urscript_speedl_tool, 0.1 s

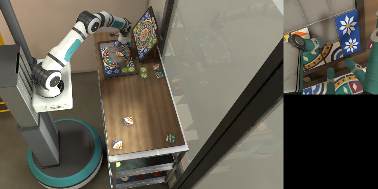R -6 1471 1404, -1 98 20, 84 -10 53, 63, tips 0 -40 147, 111 -36 131, 23 32 147, -23 32 147, -111 -36 131. Base. Camera 1539, 7 83 55, 100 -9 0

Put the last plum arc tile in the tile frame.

speedl(in_tool([0.000, -0.011, -0.011, 0.07, 0.26, -0.37]), a=5)
rq_move(152)
set_thumb([0.000, 0.000, 0.000])
set_index([0.000, 0.000, 0.000])
set_middle([0.000, 0.000, 0.000])
set_ring([0.000, 0.000, 0.000])
set_little([0.000, 0.000, 0.000])
set_base([0.000, 0.000, 0.00])
